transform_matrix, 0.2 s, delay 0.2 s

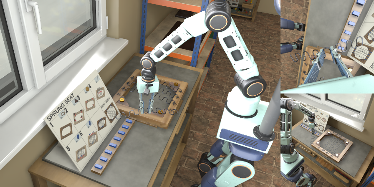R 461 107 151, -1 1 -100, 84 53 0, 25. Base. Camera 115 1137 1070, 28 -75 -60, -92 -38 5
matrix: -0.535 0.845 -0.007 0.461 0.845 0.535 0.008 0.107 0.010 -0.002 -1.000 0.151; gripper: 0.025
base: 0.000 0.000 0.000

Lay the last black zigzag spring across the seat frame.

matrix: -0.180 0.984 -0.005 0.491 0.984 0.180 0.006 0.001 0.006 -0.004 -1.000 0.147; gripper: 0.018
